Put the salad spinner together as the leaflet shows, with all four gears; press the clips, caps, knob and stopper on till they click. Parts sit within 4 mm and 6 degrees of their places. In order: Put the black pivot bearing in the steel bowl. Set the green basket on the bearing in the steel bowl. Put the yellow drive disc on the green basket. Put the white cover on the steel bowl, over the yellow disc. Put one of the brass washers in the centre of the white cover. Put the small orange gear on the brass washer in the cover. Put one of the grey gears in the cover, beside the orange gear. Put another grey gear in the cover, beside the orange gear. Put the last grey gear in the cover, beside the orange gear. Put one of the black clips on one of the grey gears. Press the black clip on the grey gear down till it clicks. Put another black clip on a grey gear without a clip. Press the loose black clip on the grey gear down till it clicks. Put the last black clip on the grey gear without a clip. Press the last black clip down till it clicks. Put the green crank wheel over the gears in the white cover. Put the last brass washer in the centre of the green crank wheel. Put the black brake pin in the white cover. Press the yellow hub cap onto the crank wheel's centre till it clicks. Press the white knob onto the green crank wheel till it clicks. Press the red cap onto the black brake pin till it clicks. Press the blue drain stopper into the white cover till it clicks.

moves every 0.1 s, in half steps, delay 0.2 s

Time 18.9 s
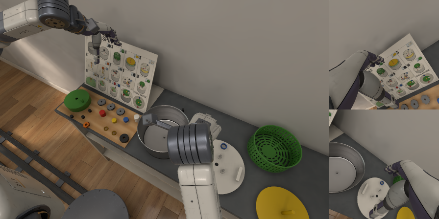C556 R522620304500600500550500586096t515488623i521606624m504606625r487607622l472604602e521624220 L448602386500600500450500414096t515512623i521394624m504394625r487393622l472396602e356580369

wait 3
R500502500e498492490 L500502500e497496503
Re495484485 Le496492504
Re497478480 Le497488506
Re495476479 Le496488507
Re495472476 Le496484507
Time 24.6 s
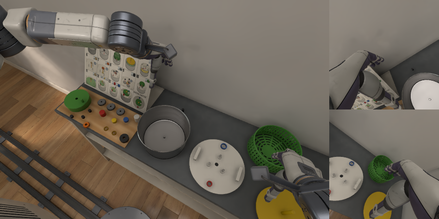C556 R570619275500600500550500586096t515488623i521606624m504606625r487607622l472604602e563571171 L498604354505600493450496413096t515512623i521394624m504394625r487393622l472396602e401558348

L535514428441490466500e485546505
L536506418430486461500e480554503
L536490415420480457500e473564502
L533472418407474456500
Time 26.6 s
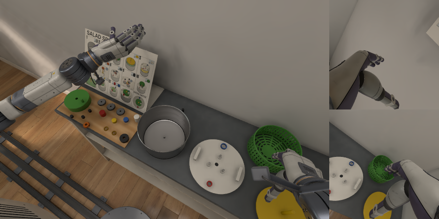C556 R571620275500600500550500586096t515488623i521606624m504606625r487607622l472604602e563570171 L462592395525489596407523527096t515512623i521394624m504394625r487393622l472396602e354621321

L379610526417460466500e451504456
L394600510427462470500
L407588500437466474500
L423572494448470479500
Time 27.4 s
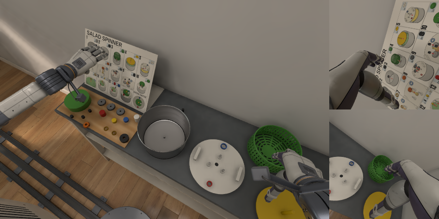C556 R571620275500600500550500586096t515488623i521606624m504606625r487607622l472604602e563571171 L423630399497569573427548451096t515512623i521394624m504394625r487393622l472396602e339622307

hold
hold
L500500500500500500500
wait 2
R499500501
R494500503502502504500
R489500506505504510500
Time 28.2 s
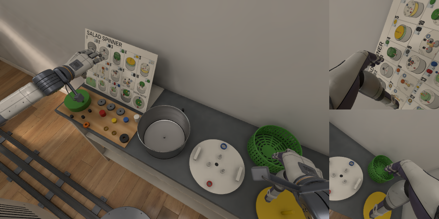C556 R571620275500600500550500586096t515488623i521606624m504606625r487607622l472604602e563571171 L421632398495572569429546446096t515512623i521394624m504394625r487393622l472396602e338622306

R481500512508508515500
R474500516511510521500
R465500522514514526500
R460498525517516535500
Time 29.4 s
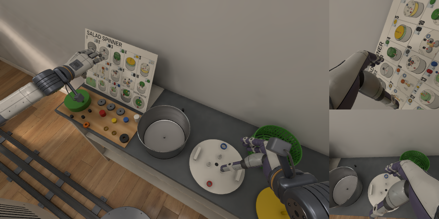C556 R544613291439570537570527566096t515488623i521606624m504606625r487607622l472604602e565576174 L421632398495572569429546446096t515512623i521394624m504394625r487393622l472396602e338622306

R445450538506536593500e503516517
R450446538501536598500e505512515
R457444537497534602500e506508517
R463444534492532605500e505514521
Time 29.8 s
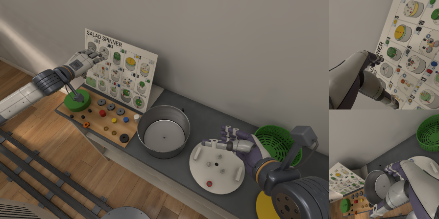C556 R532601300422522558557564552096t515488623i521606624m504606625r487607622l472604602e565580177 L421632398495572569429546447096t515512623i521394624m504394625r487393622l472396602e338622306

R471446533488530609500e505514524
R478450532483528611500e505514524
R484454529479526615500e505510524
R487460529475522617500e506510522
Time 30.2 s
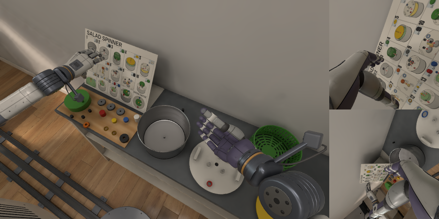C556 R525588308439473575507592539096t515488623i521606624m504606625r487607622l472604602e567582182 L421632398495572569429546446096t515512623i521394624m504394625r487393622l472396602e338622306

R490470529471518615500
R491478527469516614500
R491484524468514616500
R492490523467510614500
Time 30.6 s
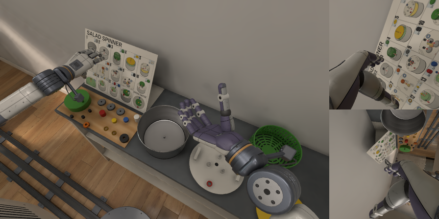C556 R525580314484456588440576527096t515488623i521606624m504606625r487607622l472604602e568584187 L421632398495572569429546446096t515512623i521394624m504394625r487393622l472396602e338622306

R491496521465508613500
R489502520464506609500
R485506519465504604500
R484510517466504600500e504506525
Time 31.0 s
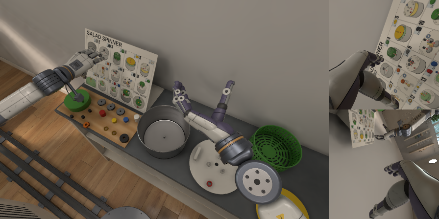C556 R524579319519481596404515522096t515488623i521606624m504606625r487607622l472604602e569586192 L421632398495572569429546446096t515512623i521394624m504394625r487393622l472396602e338622306

R482512516466504597500e505502524
R482512513467504593500e504498525
R479514511467504590500e502502524
R480512509470504582500e502500521
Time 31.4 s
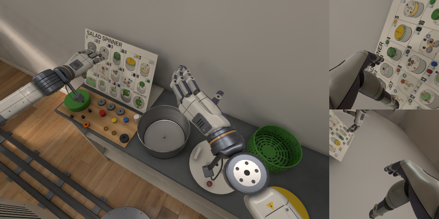C556 R521583323521520596415455528096t515488623i521606624m504606625r487607622l472604602e569587198 L421632398495572569429546446096t515512623i521394624m504394625r487393622l472396602e338622306

R480514509470504576500e503498520
R483514509474506569500e503498520
R483514506476506563500e502498518
R485512505478506556500e502498516
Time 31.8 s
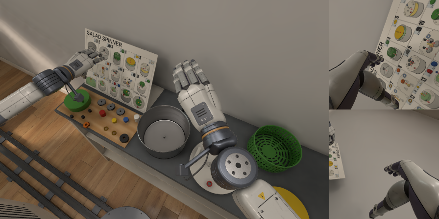C556 R517587325504548588452424544096t515488623i521606624m504606625r487607622l472604602e570586202 L421632398495572569429546447096t515512623i521394624m504394625r487393622l472396602e338622306

R487510505480504550500e502496513
R489510503481504543500e500496514
R492508503485504536500e500498511
R493506502488504527500e500498508
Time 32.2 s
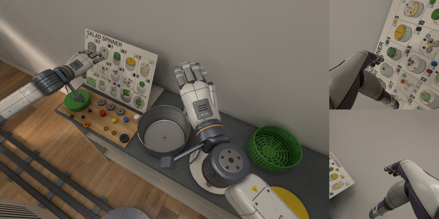C556 R513590325487559580484419557096t515488623i521606624m504606625r487607622l472604602e570586205 L421632398495572569429546447096t515512623i521394624m504394625r487393622l472396602e338622306

R493504502492504520500
R496504502495502514500
hold
R500500500499500501500
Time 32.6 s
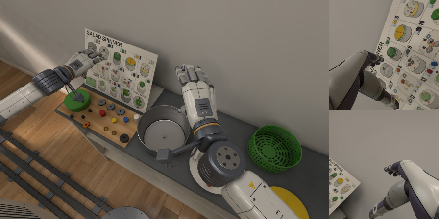C556 R511591326478561576501423563096t515488623i521606624m504606625r487607622l472604602e570586206 L421632398495572569429546447096t515512623i521394624m504394625r487393622l472396602e338622306

hold
hold
E501500
E514503
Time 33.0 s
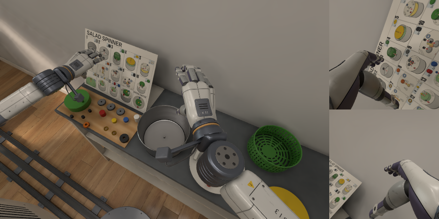C556 R511591326476562575502423564096t515488623i521606624m504606625r487607622l472604602e570586206 L421632398495572569429546447096t515512623i521394624m504394625r487393622l472396602e338622306

E537508
E559513
E564515
E547511
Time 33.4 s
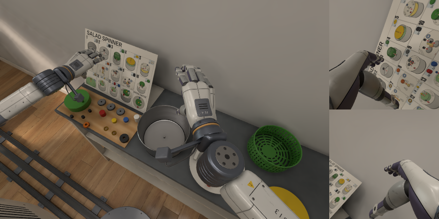C556 R511591326477562575502423564096t515488623i521606624m504606625r487607622l472604602e570586206 L421632398495572569429546447096t515512623i521394624m504394625r487393622l472396602e338622306

hold
hold
hold
hold
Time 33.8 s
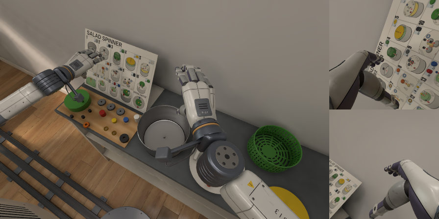C556 R511591326477562575502423564096t515488623i521606624m504606625r487607622l472604602e570586206 L421632398495572569429546447096t515512623i521394624m504394625r487393622l472396602e338622306

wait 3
Lr500501500
Li501500500m501500500r500518501l500506503
Li502500500r501548490l503533507
Li502500500m502500500r502562461l507559489
Lr502542450l507556460
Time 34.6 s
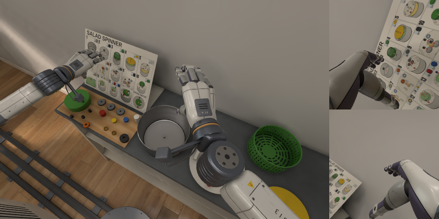C556 R511591326477562575502423564096t515488623i521606624m504606625r487607622l472604602e570586206 L421632398495572569429546447096t515512623i522395624m505394625r488417621l473408607e338622306

Lr501516463l502528455
Lr501502482l501504471
Ll501499492
Lr500500495l501500498
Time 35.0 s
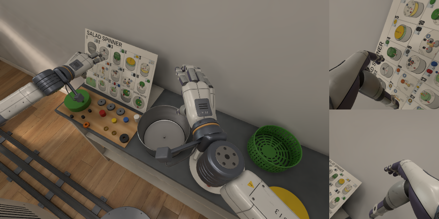C556 R511591326477562575502423564096t515488623i521606624m504606625r487607622l472604602e570586206 L421632398495572569429546447096t515512623i523394624m506394625r490460571l478461564e338622306

Re497514499 Lr500500498l500500498
Re492536498 Ll500500498
Re486552496 Lr500500499l500500498
Re483556498
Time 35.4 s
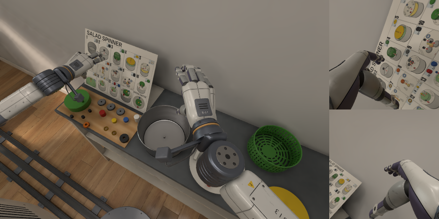C556 R511591326477562575502423564096t515488623i521606624m504606625r487607622l472604602e569589206 L421632398495572569429546446096t515512623i523394624m506394625r490460567l479461561e338622306

Re481558499
Re478560501
Re473562502
Re468564505
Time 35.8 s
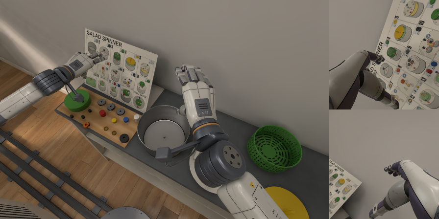C556 R511591326476562575502423564096t515488623i521606624m504606625r487607622l472604602e566601206 L421632398495572569429546446096t515512623i523394624m506394625r490460566l479461560e338622306

Re465568507
Re459572510
Re454572513
Re463552512
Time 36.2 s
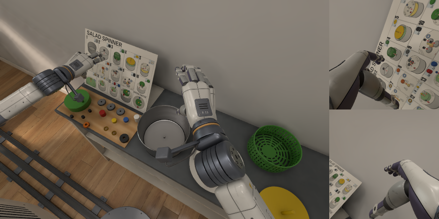C556 R511591326476562575502423564096t515488623i521606624m504606625r487607622l472604602e559614207 L421632398495572569429546446096t515512623i523394624m506394625r490460566l479461560e338622306

hold
hold
R503504498 L502502496t500499500i501501500m500501500
R515520498494496497500 L511512480493502500500t500488501i500515501m500512500
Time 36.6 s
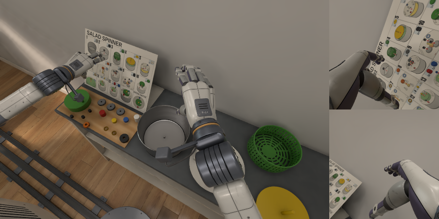C556 R511591326477562575502423564096t515488623i521606624m504606625r487607622l472604602e554620209 L421632398495572569429546447096t515512623i523394624m506394625r490460566l479461560e338622306

R531540498488490491500 L522524455484504500500i500515501
R549560497480484486500 L534534432475506501500t500486501i500513500m500512500e498498501
R561576494477480484500 L541542416470506501500t500494500i500505500m500505500e503502501
R568582493476480482500 L545546409469508502500t500495500i500503500m500505500e508508498
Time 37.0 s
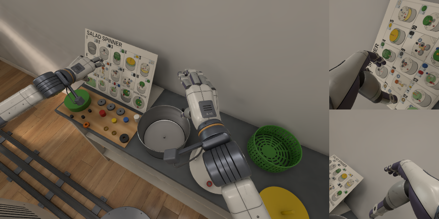C556 R516599325476569568494428570096t515488623i521606624m504606625r487607622l472604602e560611204 L425637390497579562428541444076t515499624i523410625m506406625r490460566l479461560e338622306

R572584493476480482500 L546548408466508501500t500496500m500505500
R570582494476480482500e514460501 L546550408466508501500t500488500i500506500m500506500r500499499l500500499
R569582495474480483500 L546548408466508501500t500498500i500501500m500502500r500499500l501500500
R562584496474478483500 L546550408466508501500i500499500
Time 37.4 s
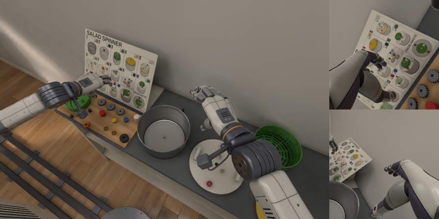C556 R530616323477582552475443578096t515488623i521606624m504606625r487607622l472604602e567595200 L434647371499590543425527440063t515492625i523414625m506413625r490460566l479461559e341625305

R561580494476478482500 L546548408468508500500r500500501
R553570495479480484500 L546550408466508501500
R542554496483486487500 L546550408466508501500t500501500
R524532498491492492500 L544552412466508501500
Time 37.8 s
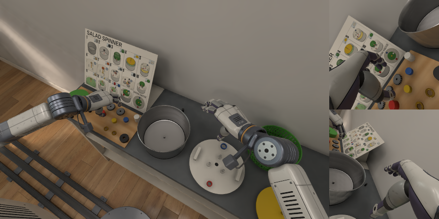C556 R543632321481592534458461582096t515488623i521606624m504606625r487607622l472604602e566598205 L443657351500598521421513440064t515493624i523413625m506413625r490460566l479461560e347631303

L541554416468508500500
L528552444479506500500
L512548472
L502532492
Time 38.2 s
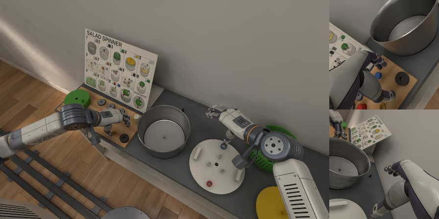C556 R546637321483594530454466582096t515488623i521606624m504606625r487607622l472604602e566599207 L451668335500600501418500442065t515493624i523413625m506413625r490460566l479461560e353637299

L499514498499500498500
hold
hold
hold
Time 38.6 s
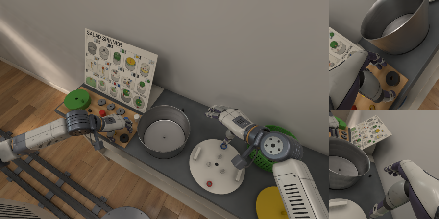C556 R546636321483594530454466582096t515488623i521606624m504606625r487607622l472604602e566599207 L451672334500600500418500443065t515493624i523413625m506413625r490460566l479461560e353638298

L505520501t500495500i500505500m500505500
L507538500
L506542499i500505500m500505500
L502532499t500496500i500505500m500505500
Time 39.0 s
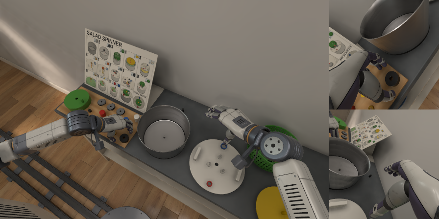C556 R546636321483594530454466582096t515488623i521606624m504606625r487607622l472604602e566599207 L452676334500600500418500443058t515490624i523417625m506417625r490460566l479461560e353638297

L500518500t500496500i500505500m500505500
Lt500496500i500505500m500505500
Lt500496500i500505500m500505500
Lt500496500i500505500m500505500
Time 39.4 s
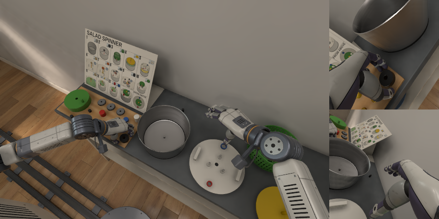C556 R546636321483594530454466582096t515488623i521606624m504606625r487607622l472604602e566599207 L452680334500600500418500443046t515485624i523424625m506423625r490460566l479461560e354639295

Lt500496500i500505500m500505500
Lt500496500i500505500m500505500
Lt500495500i500505500m500505500
Lt500500499i500501500m500505500
